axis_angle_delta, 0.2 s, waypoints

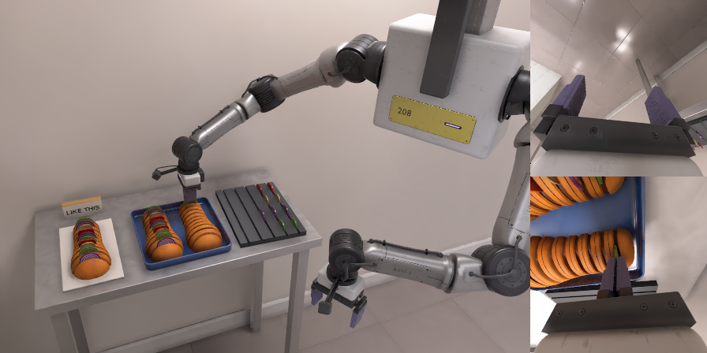R 312 -639 68, 0 0 -100, -48 -88 -1, 2. L 450 -3 106, 0 0 -100, 0 -100 0, 94. Camera 1164 311 917, -68 -51 -52, -62 78 4

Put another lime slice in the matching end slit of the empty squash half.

right position: 0.0 0.0 -0.6; rotation: -0.55 0.07 -0.83 0.8; gripper: 1.3
left position: 0.0 0.0 0.0
